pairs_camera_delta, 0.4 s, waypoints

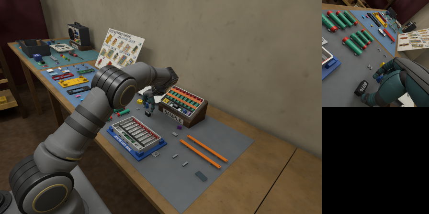R -58 2 890, -6 86 51, -62 -43 65, 25, tips 13 13 105, 13 65 105, 6 36 63. Base. Camera 508, 6 -85 -52

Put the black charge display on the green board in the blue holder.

position x=-3 y=+18 z=+10 rotation rx=-0.1 ry=-0.6 rz=-0.6 grip=-1 thumb thumb_x=+0 thumb_y=-1 thumb_z=+0 index index_x=+0 index_y=+0 index_z=+0 middle middle_x=+0 middle_y=+0 middle_z=-1 | base forward=+0 left=+0 turn_left=+0.0
